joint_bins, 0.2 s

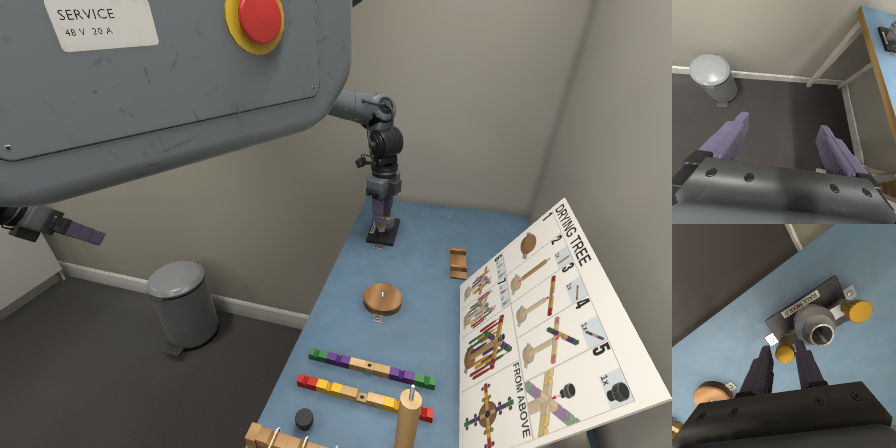R joints 59 6 115 94 72 -32 -20, 201 -556 90, -1 1 -100, 15 -99 -1, 33. L joints 36 33 -48 84 -62 -11 -138, 508 85 180, 13 -62 -77, -94 -33 11, 94. Torso joints 681. Camera -340 95 587, 64 -56 -53, -67 -74 -3

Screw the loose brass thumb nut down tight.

128 128 128 129 127 127 50 89 128 128 128 128 128 128 128 255 128
